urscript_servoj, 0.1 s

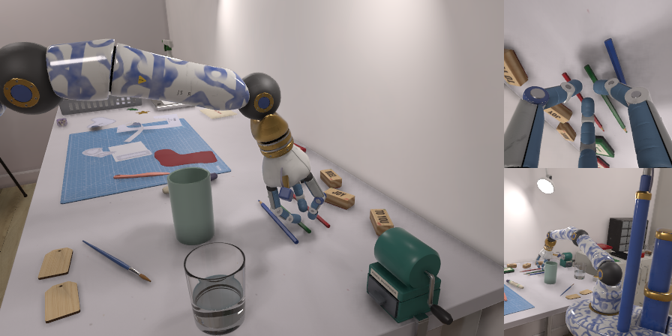R joints 43 68 16 40 -11 54 -132, 650 -431 35, 32 -13 -94, -9 98 -17, 17, tips 0 -17 147, 14 8 146, -15 8 146. Torso joints 431. Camera 99 -801 406, 68 62 -39, 66 -75 -4
servoj([0.7543, 1.1838, 0.2768, 0.6905, -0.1883, 0.9385, -2.2974])
rq_move(224)
set_thumb([0.000, -0.017, 0.147])
set_index([0.014, 0.008, 0.146])
set_middle([-0.015, 0.008, 0.146])
set_torso([0.431])

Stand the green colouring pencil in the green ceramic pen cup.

servoj([0.7558, 1.1782, 0.2755, 0.7123, -0.1896, 0.9141, -2.2940])
rq_move(223)
set_index([0.014, 0.009, 0.147])
set_middle([-0.014, 0.009, 0.147])
